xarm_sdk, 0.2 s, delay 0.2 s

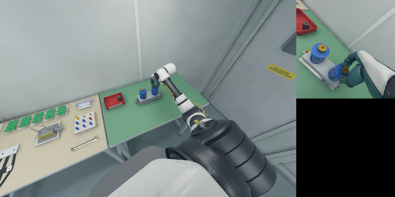R 520 -434 147, -1 -2 -100, 100 3 -1, 31, tips 15 24 124, 24 70 125, 6 70 125, -10 40 64, -21 39 58. Base. Head -34 50. Camera 54 -49 701, 53 -36 -77, -56 -83 0
arm.set_servo_cartesian([520.0, -434.0, 146.6, -179.5, 0.9, 91.7])
arm.set_gripper_position(275)
arm.move_thumb(15.1, 23.9, 123.9)
arm.move_index(23.8, 69.5, 125.3)
arm.move_middle(6.0, 70.4, 125.0)
arm.move_ring(-9.8, 39.8, 63.7)
arm.move_little(-21.4, 39.1, 58.1)
base.move(0.0, 0.0, 0.0)
head.move(-34.2, 50.1)

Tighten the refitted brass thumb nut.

arm.set_servo_cartesian([521.4, -435.5, 147.3, -179.7, 0.0, 136.4])
arm.set_gripper_position(237)
arm.move_thumb(14.9, 27.7, 123.9)
arm.move_index(23.8, 66.2, 125.2)
arm.move_middle(6.0, 66.6, 125.0)
arm.move_ring(-9.8, 39.8, 65.7)
arm.move_little(-21.0, 39.0, 59.2)
